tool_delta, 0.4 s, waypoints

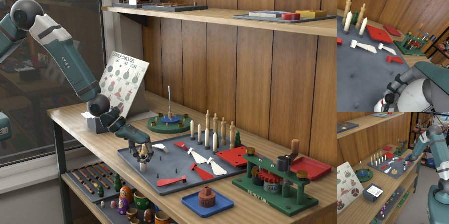R -107 586 1289, 11 98 15, 93 -5 -36, 10, tips 14 34 124, 25 59 126, 7 58 125. Base. Camera 637, -1 31 95, 100 3 0

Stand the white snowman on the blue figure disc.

R529499468501500496490t502510497i498494498m500497499
